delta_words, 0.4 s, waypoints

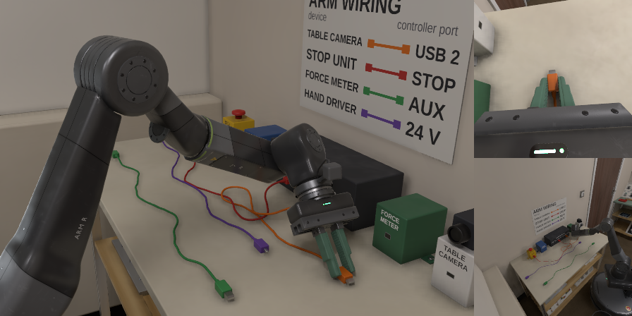R 175 456 703, 27 74 -62, -91 0 -40, 17. Base. Camera 473, 0 35 94, 100 0 0

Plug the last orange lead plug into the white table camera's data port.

R right 25 up 31 near 30 ccw 27 close 17 B500500500
